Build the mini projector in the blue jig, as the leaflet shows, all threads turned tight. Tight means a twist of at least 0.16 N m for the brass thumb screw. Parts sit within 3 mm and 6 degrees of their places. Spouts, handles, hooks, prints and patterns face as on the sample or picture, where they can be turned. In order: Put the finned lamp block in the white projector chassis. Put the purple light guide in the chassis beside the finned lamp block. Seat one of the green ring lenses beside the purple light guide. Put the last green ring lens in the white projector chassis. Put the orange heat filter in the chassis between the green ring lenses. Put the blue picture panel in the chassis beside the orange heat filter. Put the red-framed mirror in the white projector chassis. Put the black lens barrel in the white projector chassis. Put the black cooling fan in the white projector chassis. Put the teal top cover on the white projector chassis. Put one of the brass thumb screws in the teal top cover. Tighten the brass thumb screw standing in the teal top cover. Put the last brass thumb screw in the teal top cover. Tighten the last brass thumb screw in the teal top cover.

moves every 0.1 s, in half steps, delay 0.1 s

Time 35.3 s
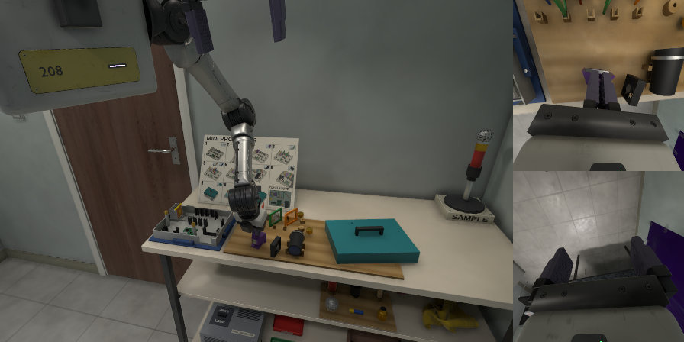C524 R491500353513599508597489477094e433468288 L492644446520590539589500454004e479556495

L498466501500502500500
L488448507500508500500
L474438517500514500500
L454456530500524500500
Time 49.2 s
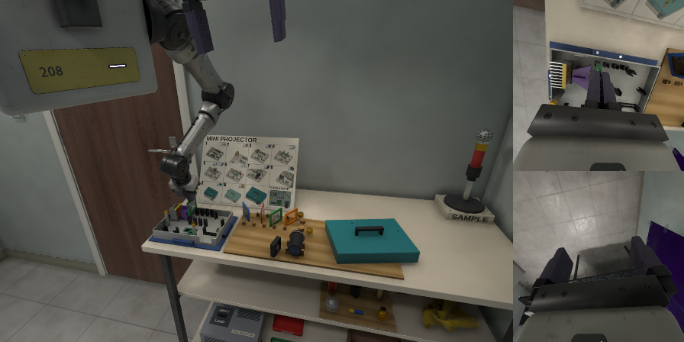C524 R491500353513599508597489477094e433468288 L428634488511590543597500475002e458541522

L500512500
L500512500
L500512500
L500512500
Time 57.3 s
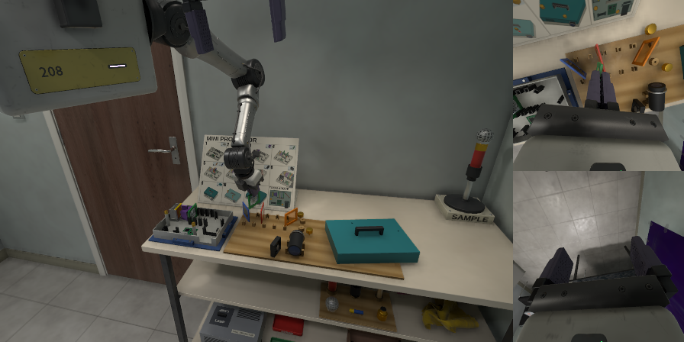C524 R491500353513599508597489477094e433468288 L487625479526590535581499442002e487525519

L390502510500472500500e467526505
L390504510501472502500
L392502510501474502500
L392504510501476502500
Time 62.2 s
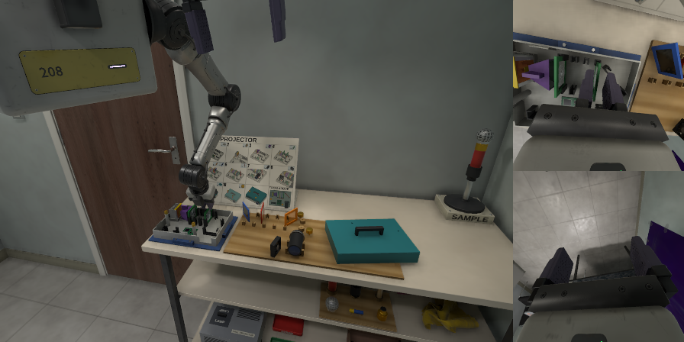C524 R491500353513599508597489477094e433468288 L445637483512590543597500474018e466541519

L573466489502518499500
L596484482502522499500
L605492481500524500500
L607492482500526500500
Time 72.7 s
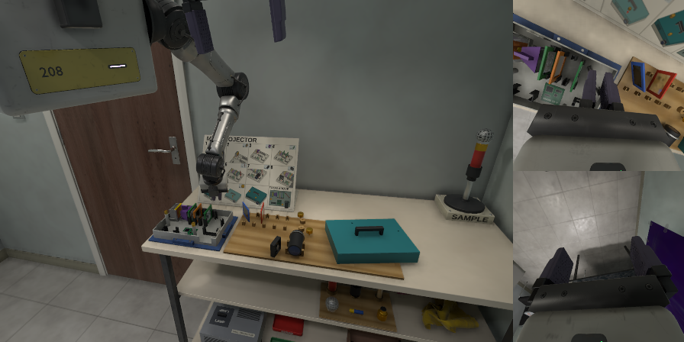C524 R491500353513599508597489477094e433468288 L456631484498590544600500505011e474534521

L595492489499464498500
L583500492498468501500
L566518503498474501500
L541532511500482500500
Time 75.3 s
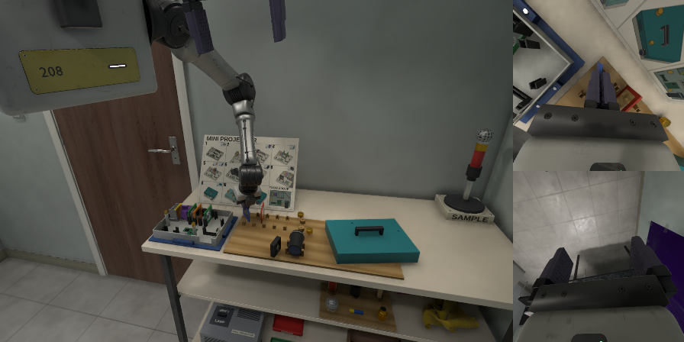C524 R491500353513599508597489477094e433468288 L479645488484590540592500539002e478537517

L500498500
L500486500
L498470501500502500500
L494452500500504500500
L483440500500508500500
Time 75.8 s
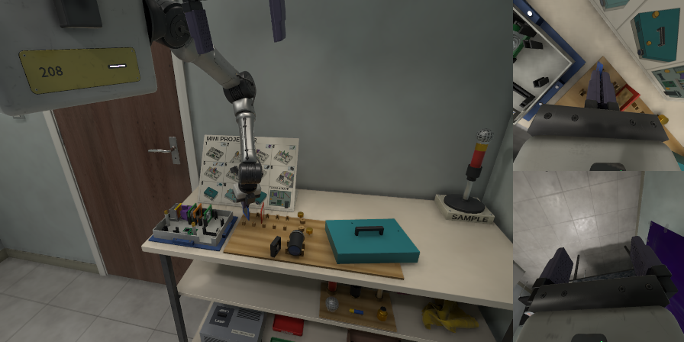C524 R491500353513599508597489477094e433468288 L479642488484590540592500538002e479534518

L458446498500518500500
L436458496502528499500
L422472493501534502500
L422480493500536500500
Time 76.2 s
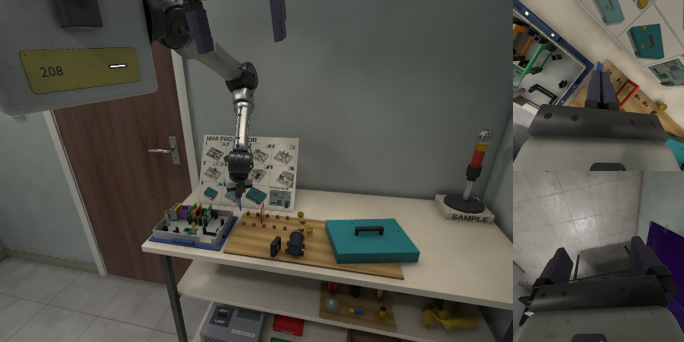C524 R491500353513599508597489477094e433468288 L470631488489590542597499526002e480527522

L422482493500536500500
L419482492500536500500
L423482492500534500500
L424486494500534500500
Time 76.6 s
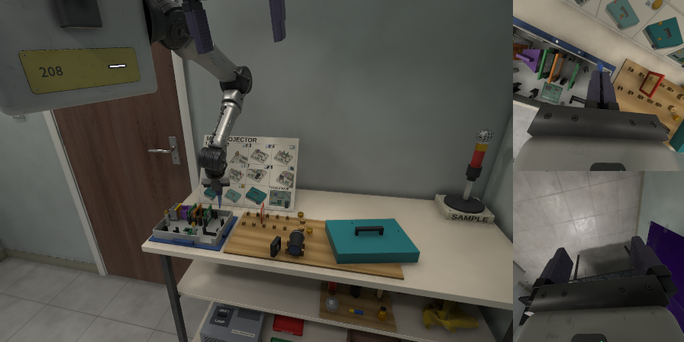C524 R491500353513599508597489477094e433468288 L451626486502590543600499496002e473531523

L435504494500530500500
L448522495501524502500
L472536496
L491540499500504500500
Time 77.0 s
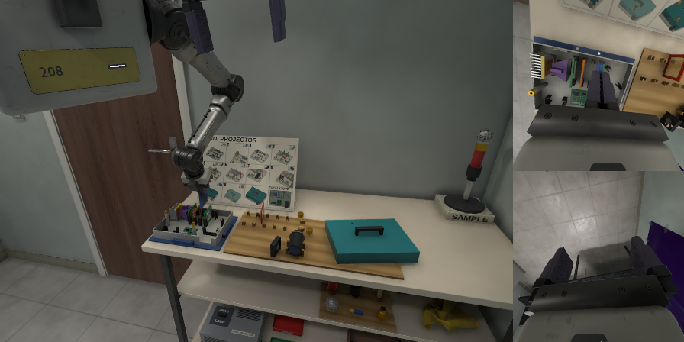C524 R491500353513599508597490477094e433468288 L439628485510590542597500476002e465538522

L500532500
L500520500
L500510500
hold
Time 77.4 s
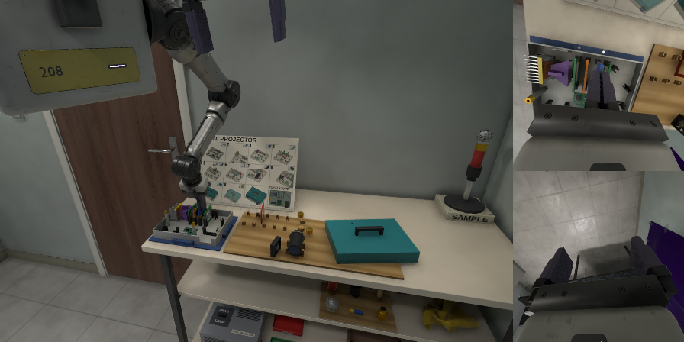C524 R491500353513599508597489477094e433468288 L438633485511590542597500475002e464540521

hold
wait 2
L502502499
L502506499
L500510500
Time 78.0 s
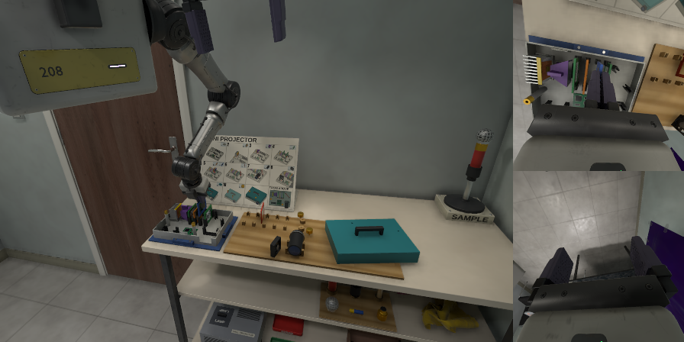C524 R491500353513599508597489477094e433468288 L438634484511590542597500476002e464541520

L500512500
L500512500
L500512500
L500512500
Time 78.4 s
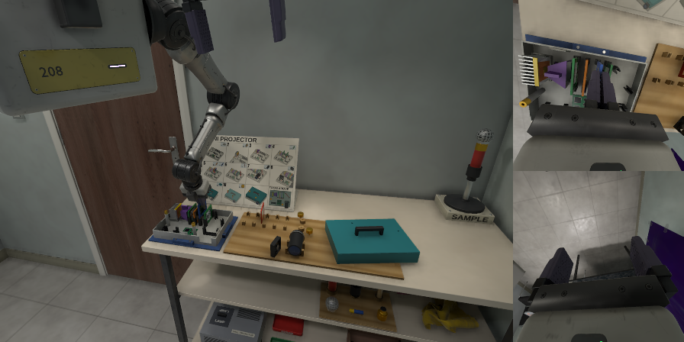C524 R491500353513599508597489477094e433468288 L438636484511590542597500476002e463542520

L500512500
L500510500
L500510500
L500512500
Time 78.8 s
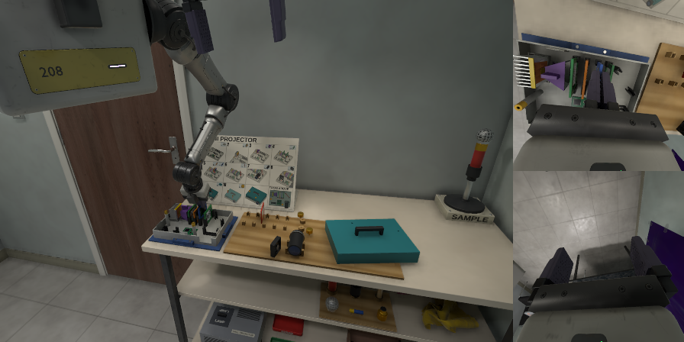C524 R491500353513599508597489477094e433468288 L438639484511590542597500476002e462543519

L500512500
L500510500
L500510500
L500512500
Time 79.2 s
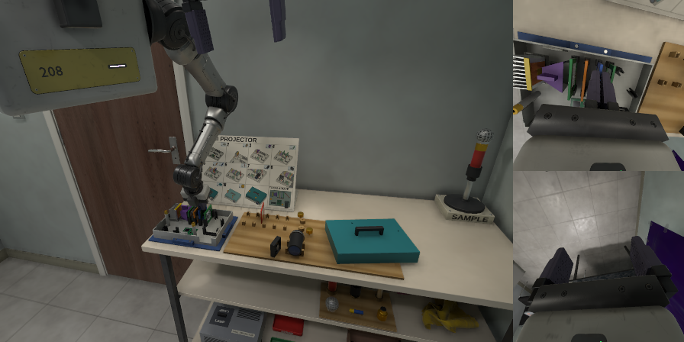C524 R491500353513599508597489477094e433468288 L438642484511590542597500476002e461544518

L500512500
L500508500
L500504500
hold
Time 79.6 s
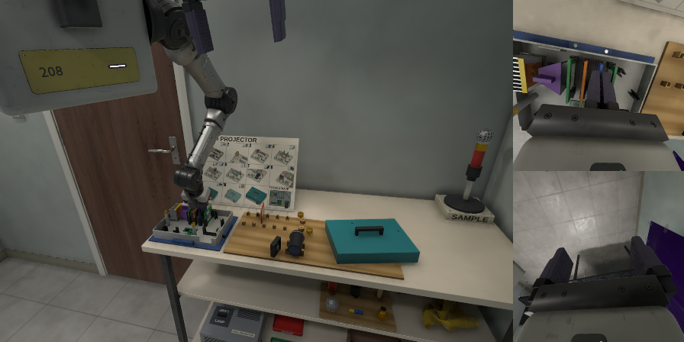C524 R491500353513599508597489477094e433468288 L438644484511590542597500476002e461545517

hold
L500500500500500500510
L500500500500500500509
hold
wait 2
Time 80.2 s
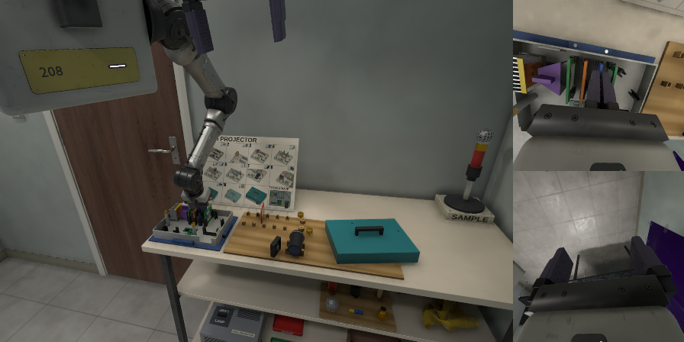C524 R491500353513599508597489477094e433468288 L438644484511590542597500476011e461545517

hold
L500498500
L500486500
L502470499
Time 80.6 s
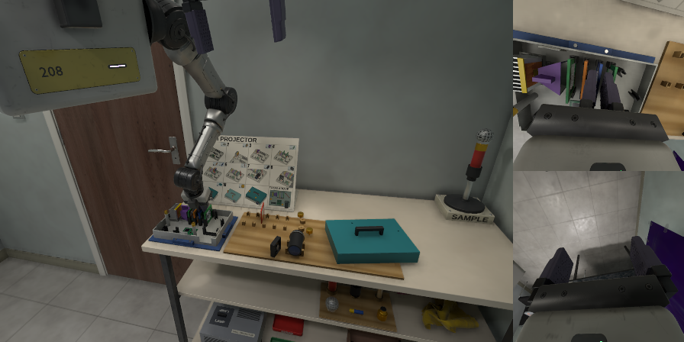C524 R491500353513599508597489477094e433468288 L438643484511590542597500476011e461545518

L514452498
L533442497
L566454493500498500500
L595476489500496500500
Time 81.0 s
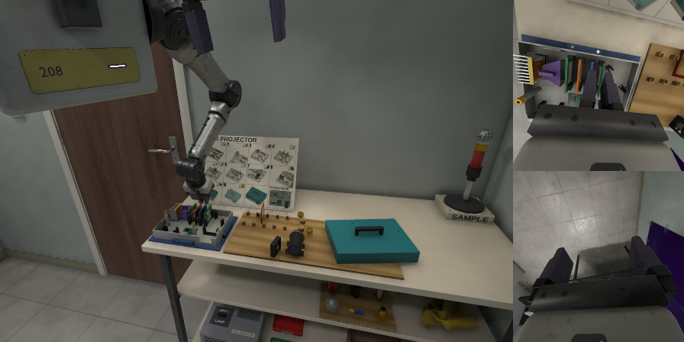C524 R491500353513599508597489477094e433468288 L446632484510590542597500476011e468538521

L609490486500494500500
L609492488502494499500
L607492487
L607490487500496500500
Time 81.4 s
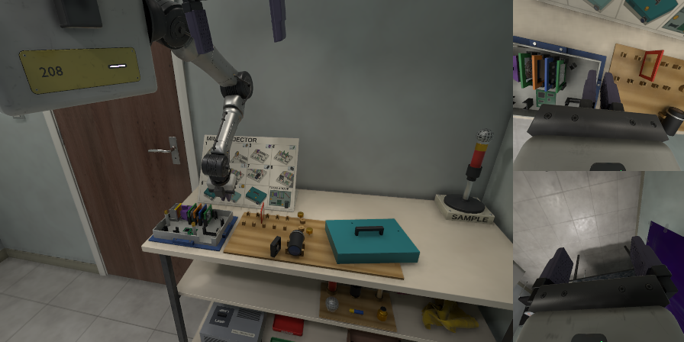C524 R491500353513599508597489477094e433468288 L466630481509590543598500480011e476534520

L609490488500494500500
L608494489
L589510496500496500500
L568526507
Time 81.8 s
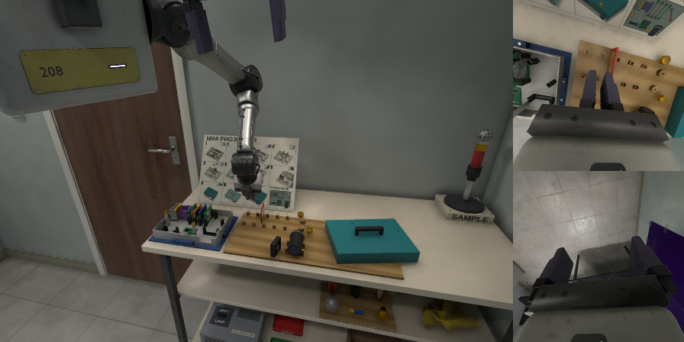C524 R492500353513599508597489477094e433468288 L491630479507590543599500483011e486530517

L538534513
L514530514
L502518510
hold
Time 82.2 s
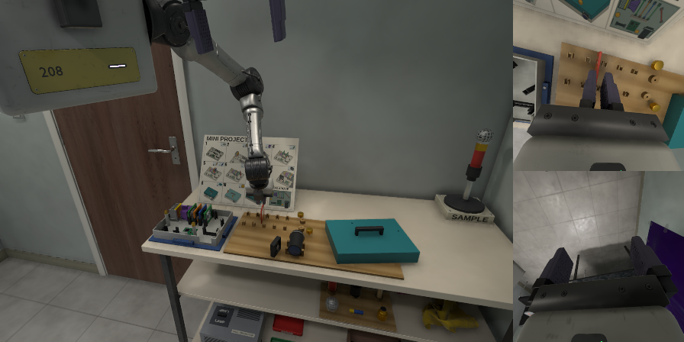C524 R491500353513599508597489477094e433468288 L496636482507590543599500484011e485533515

hold
hold
hold
L500514504500500500507
L502526510
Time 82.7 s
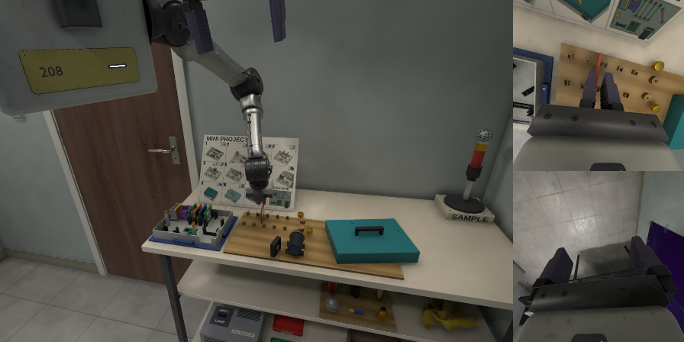C524 R491500353513599508597489477094e433468288 L496636482507590543599500484011e485533515

L501534513
L504534516
L502530514
L502522510
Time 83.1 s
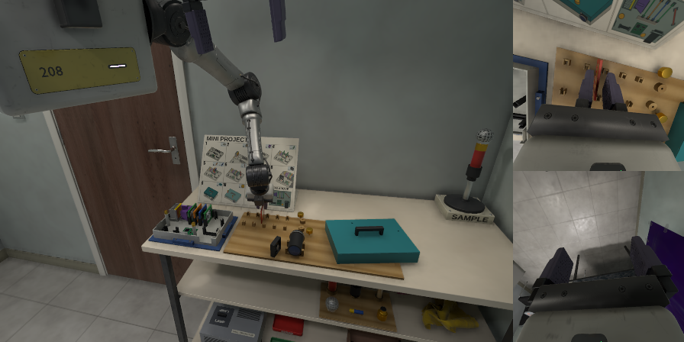C524 R491500353513599508597489477094e433468288 L496644485507590543599500484018e483537513

L502510506
hold
L500500500
hold
L498500501500500500482
hold
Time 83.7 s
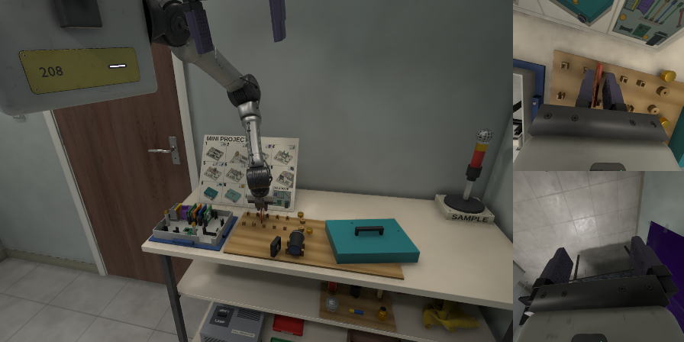C524 R491500353513599508597489477094e433468288 L497645486507590543599500484018e483538513

hold
hold
hold
hold
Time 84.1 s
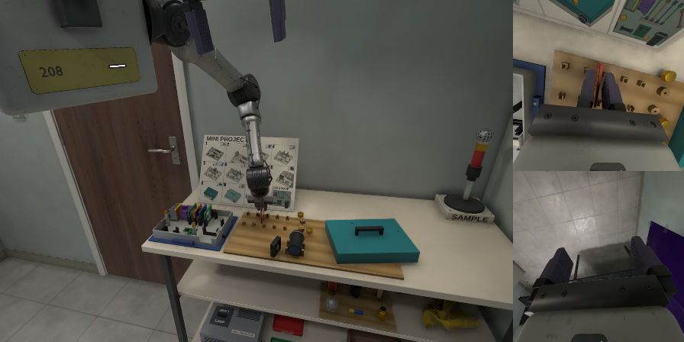C524 R491500353513599508597489477094e433468288 L496645486507590543599500483006e483538513

hold
hold
L502498499
L502486499
L500470500
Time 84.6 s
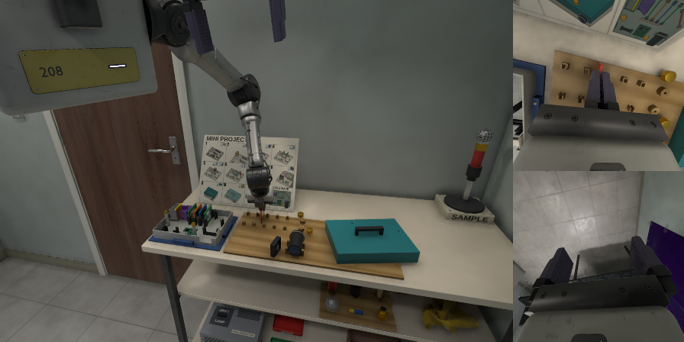C524 R491500353513599508597489477094e433468288 L497645486507590543599500483002e483537513

L489450500500496500500
L478438498500490500500
L455450495500478500500
L432468493500468500500
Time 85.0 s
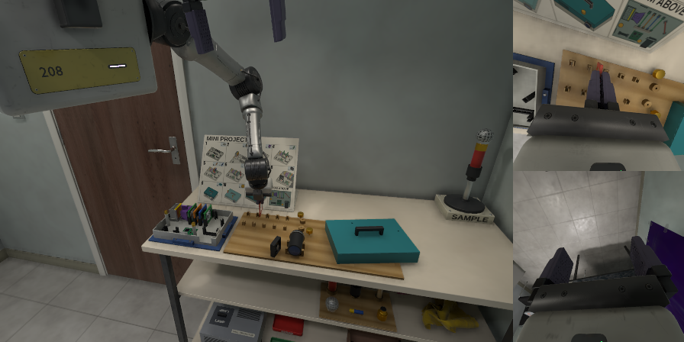C524 R491500353513599508597489477094e433468288 L493634485505590543599500489002e485529518

L418482490500464500500
L421488491500464500500
L421490491501464502500e485504506
L420490489500464500500
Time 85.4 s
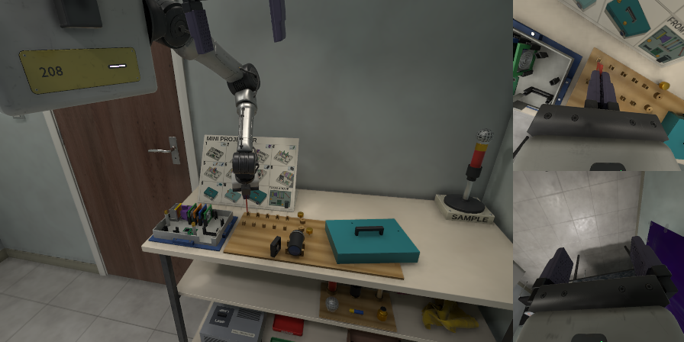C524 R491500353513599508597489477094e433468288 L477630483494590543599500515002e481529520

L420490489500464500500
L421490491500464500500
L427494491500468500500
L436500491500472500500
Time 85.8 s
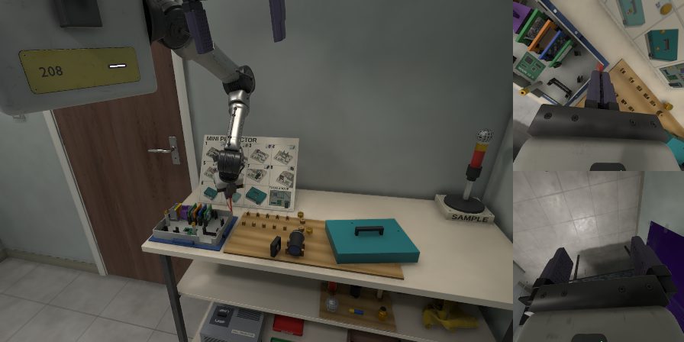C524 R491500353513599508597489477094e433468288 L460628481483590540591499541002e476531522

L458518493500480500500
L482532499
L497530499
L500522500
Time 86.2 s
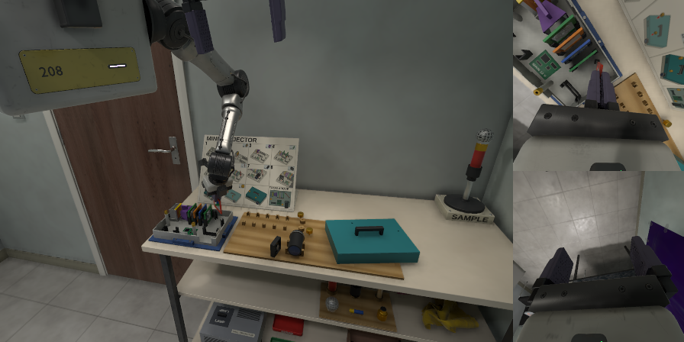C524 R491500353513599508597489477094e433468288 L452632480478590538586499551002e472535521

hold
hold
hold
hold
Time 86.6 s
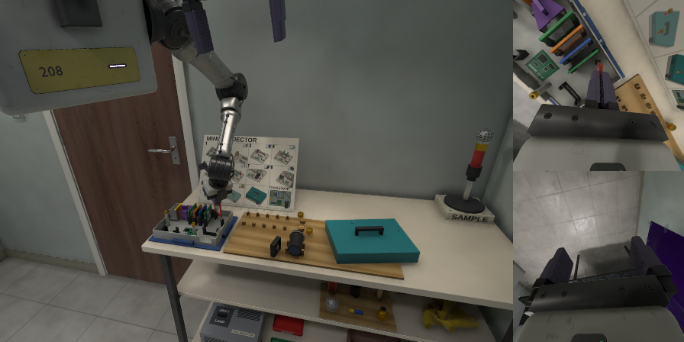C524 R491500353513599508597489477094e433468288 L452634480478590538586499551002e471536521

L500500500
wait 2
L500502500
L502508499499498503500
L502510499
L503512501
L500512500
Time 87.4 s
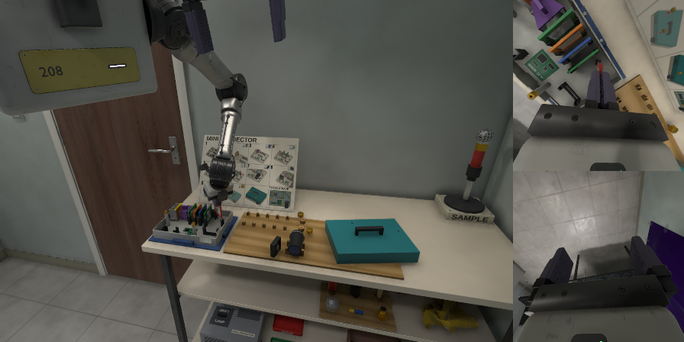C524 R491500353513599508597489477094e433468288 L453636480477590537586501552002e471537520

L500512500
L500512500
L500512500
L500510500
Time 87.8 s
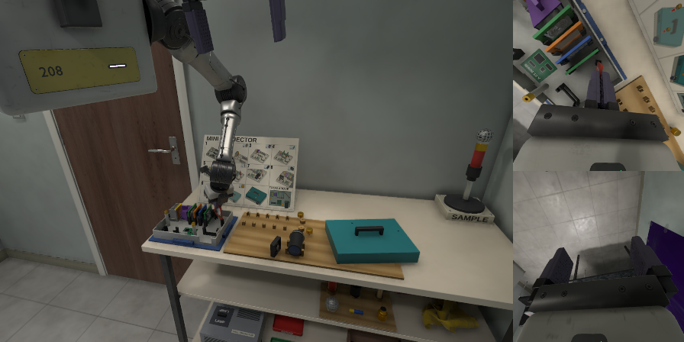C524 R491500353513599508597489477094e433468288 L452638480477590537586501552002e470538519

L500510500
L500512500
L499512498
L500512500
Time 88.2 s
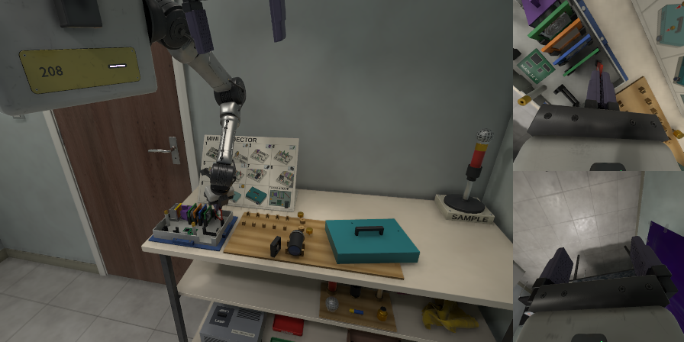C524 R491500353513599508597489477094e433468288 L453640480477590537586500552002e469539519

L500512500
L500510500
L500510500
L501510502
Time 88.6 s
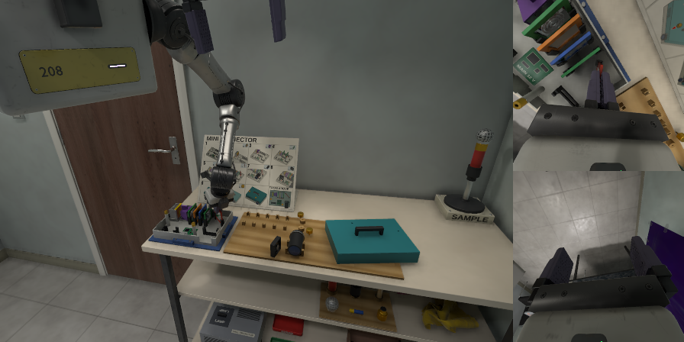C524 R491500353513599508597489477094e433468288 L452643480477590537586501552002e469541518

L500508500
hold
hold
L500502500500500500530
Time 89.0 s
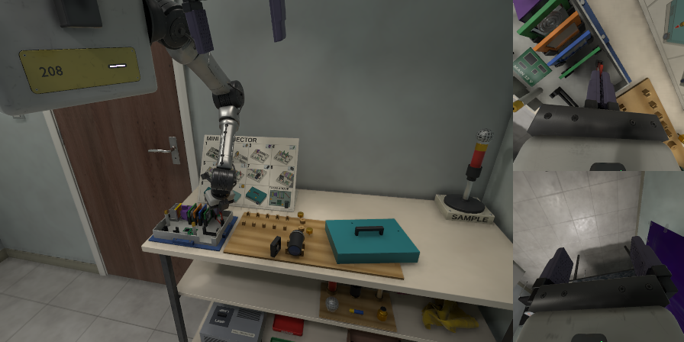C524 R491500353513599508597489477094e433468288 L453644480477590537586500552002e468542517

hold
hold
L500502500
hold
hold
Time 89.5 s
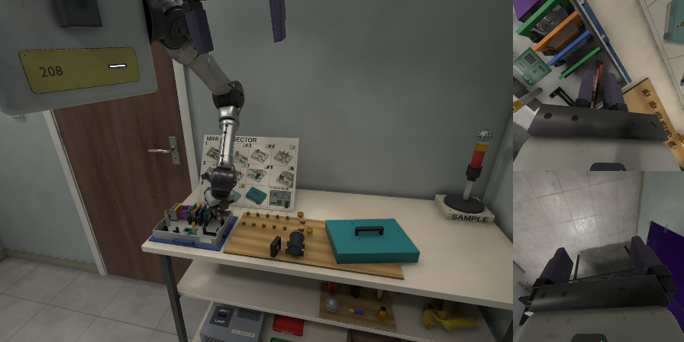C524 R491500353513599508597489477094e433468288 L453645480477590537586500552029e468542517

L500498500
L500486500
L500472500
L512454493500504500500
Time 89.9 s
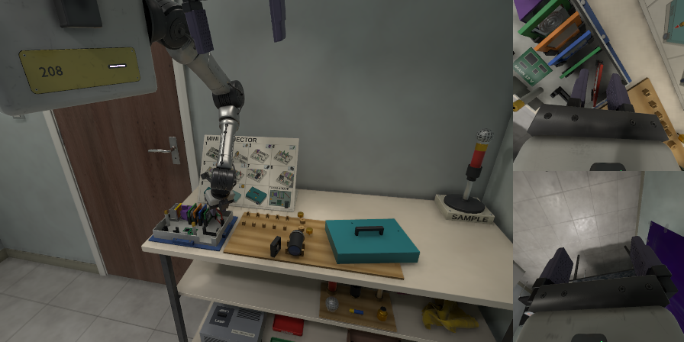C524 R491500353513599508597489477094e433468288 L452643480477590537586500552032e468541518

L528444480500510500500
L554456458502518499500
L575480441502524499500
L588494430502528499500
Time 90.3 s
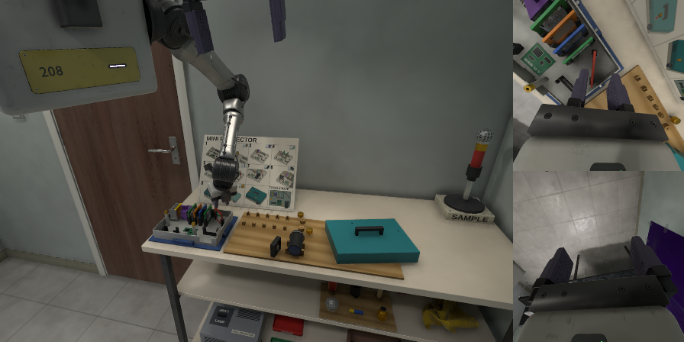C524 R491500353513599508597489477094e433468288 L459633476480590539589500545032e474538518

L591498431501530497500
L589498431501530497500
L588496430501530497500
L590496429501530497500
